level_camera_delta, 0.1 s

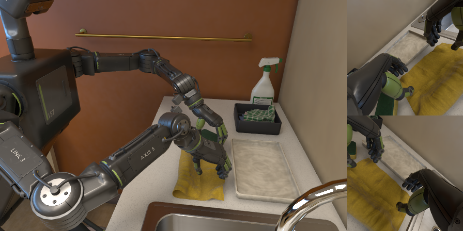R 109 501 616, 3 99 16, 99 -5 13, 42, tips 15 18 124, 21 75 125, 4 75 125, -13 75 122, -28 78 109. L 126 501 758, 0 99 -16, -91 6 40, 42, tips 15 -19 124, 21 -75 125, 4 -76 125, -12 -76 121, -27 -78 109. Base. Camera 1483, 0 46 89, 100 0 0

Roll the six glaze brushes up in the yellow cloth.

R502500497495487499500t500500500i500500500m500500500r500500500l500500500 L504499500504513498500t500500500i500500500m500500500r500500500l500500500 B500500500
